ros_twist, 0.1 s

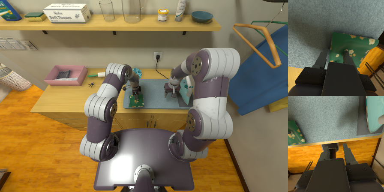R 407 -188 1071, 1 0 -100, 5 -100 0, 46. L 492 72 932, -4 -1 -100, -100 -8 4, 52. Base. Head 0 57. Camera 13 -1 1677, 54 0 -84, 0 -100 0

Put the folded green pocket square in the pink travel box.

right_twist: {linear: {x: 0.000, y: 0.000, z: 0.000}, angular: {x: 0.00, y: 0.00, z: 0.00}}
right_gripper: {position: 0.046}
left_twist: {linear: {x: 0.000, y: -0.001, z: -0.020}, angular: {x: 0.00, y: 0.00, z: 0.00}}
left_gripper: {position: 0.052}
cmd_vel: {linear: {x: 0.000, y: 0.000}, angular: {z: 0.00}}
head: {pan: 0.00, tilt: 0.00}
